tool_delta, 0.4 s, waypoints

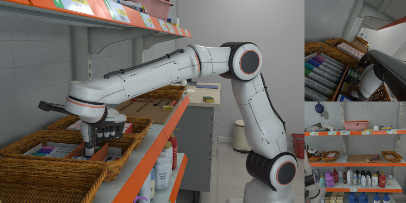R -167 322 875, -10 94 33, 19 -31 93, 17, tips 24 39 154, 25 92 156, 9 63 92, -14 59 82, -31 59 74. Base. Camera 357, 0 19 98, 100 -1 0

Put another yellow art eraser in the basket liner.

R500541471502499499503t500498500i499503500m500499508r500499506l501498505 B500500500
